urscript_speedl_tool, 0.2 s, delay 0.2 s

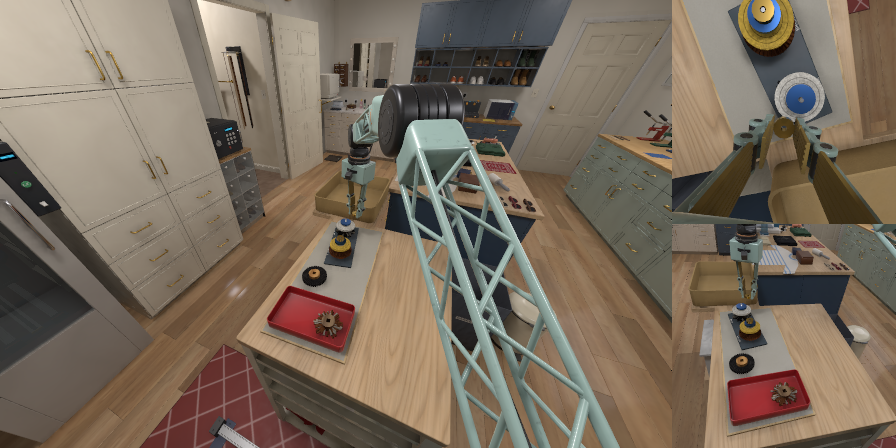R 92 569 887, 0 100 0, -73 0 69, 31. Camera 719, 0 59 81, 100 0 0

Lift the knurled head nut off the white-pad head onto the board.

speedl(in_tool([-0.076, -0.014, 0.045, 0.01, 0.01, 1.18]), a=5)
rq_move(226)
